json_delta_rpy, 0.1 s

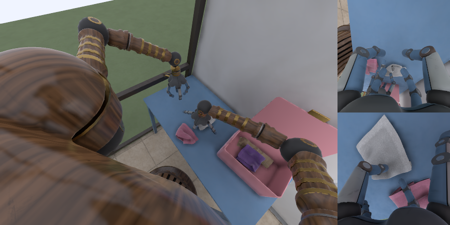R 582 97 840, 19 -1 -98, -98 7 -19, 48, tips 0 -34 179, 140 0 163, 0 34 179, -146 0 158. L 644 337 959, -4 -20 -98, 70 69 -17, 70, tips 0 45 179, 44 0 179, 0 -44 179, -44 0 179. Base. Head 35 58. Camera 94 43 1686, 43 30 -85, 57 -82 0

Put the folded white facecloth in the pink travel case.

{"right": {"position": {"x": 4.0, "y": -3.2, "z": 7.8}}}
